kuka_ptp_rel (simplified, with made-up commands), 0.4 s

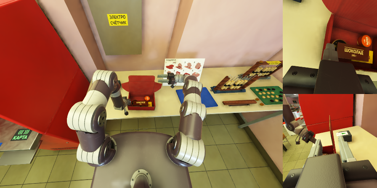R joints 19 78 5 45 -102 -105 50, 584 -151 283, 1 100 0, 100 -1 0, 44. L joints -8 29 47 104 -2 -42 12, 472 124 111, 64 -11 -76, -1 -99 14, 0. Torso joints 788. Base. Head 0 54. Camera 16 -2 853, 58 0 -81, 0 -100 0

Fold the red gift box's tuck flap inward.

R: PTP_REL {A1 -3.48, A2 -2.28, A3 1.82, A4 3.20, A5 1.83, A6 3.08, A7 -0.54}
R: GRIP(29.7)
L: PTP_REL {A1 0.50, A2 3.03, A3 0.78, A4 -2.42, A5 -0.84, A6 -1.28, A7 -0.22}
L: GRIP(0.3)
